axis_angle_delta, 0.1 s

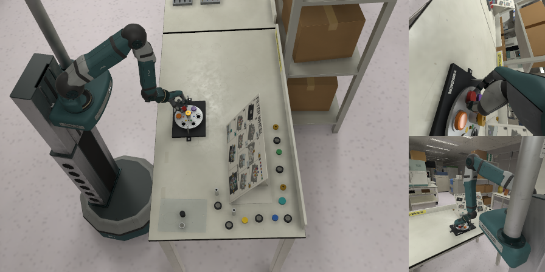R 445 232 944, 48 -20 -86, 39 92 0, 11, tips 15 28 124, 15 65 125, 6 45 63. Base. Camera 876 -863 2565, -15 50 -85, 98 20 -6

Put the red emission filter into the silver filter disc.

position: -0.2 0.2 -0.1; rotation: -0.02 0.00 1.00 0.5; gripper: 0.0; thumb: 0.2 1.0 -0.3; index: 0.1 -1.0 -0.3; middle: 0.0 0.0 0.0
base: 0.0 0.0 0.0
